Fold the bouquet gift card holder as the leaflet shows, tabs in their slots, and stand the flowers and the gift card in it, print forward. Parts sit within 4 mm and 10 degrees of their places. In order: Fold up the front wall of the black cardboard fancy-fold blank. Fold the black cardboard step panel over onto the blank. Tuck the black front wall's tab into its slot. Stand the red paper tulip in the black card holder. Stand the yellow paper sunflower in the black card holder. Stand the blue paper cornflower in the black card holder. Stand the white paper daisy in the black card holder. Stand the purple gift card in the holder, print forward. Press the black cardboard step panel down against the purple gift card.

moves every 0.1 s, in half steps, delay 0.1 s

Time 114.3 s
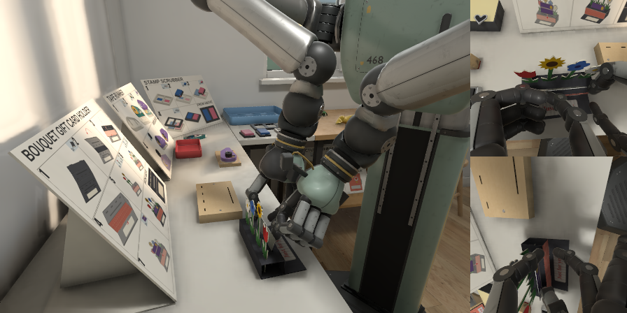C520 R513575372471595493593530523013t500484645i523603629m500515647r477603629e487462409 L517573352439579495493501600000t500500645i523489608m500488608r477489608e584476293

L496494500
L496496500
hold
L497498501
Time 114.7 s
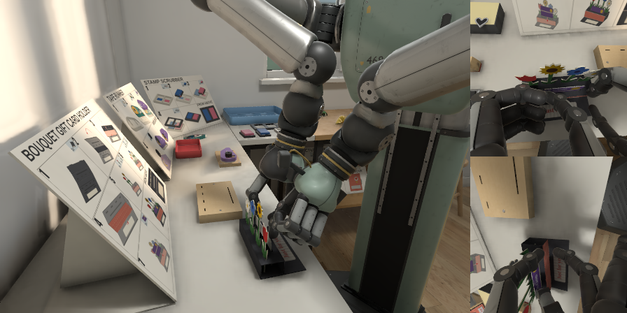C520 R513575372471595493593530523013t500484645i523603629m500515647r477603629e487462409 L516572352439579495493501600000t500500645i523489608m500488608r477489608e584476293

hold
Rt500500501
hold
hold
